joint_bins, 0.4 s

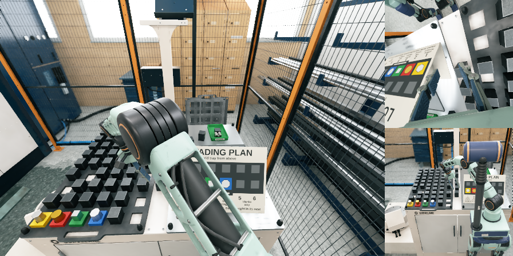R joints -44 43 -5 76 -13 76 49, 479 281 158, -1 -37 -93, 7 92 -37, 55. Torso joints 447. Base. Camera 10 131 705, 84 -4 -54, -5 -100 0

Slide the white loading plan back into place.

114 110 139 152 137 78 145 203 128 128 128 128
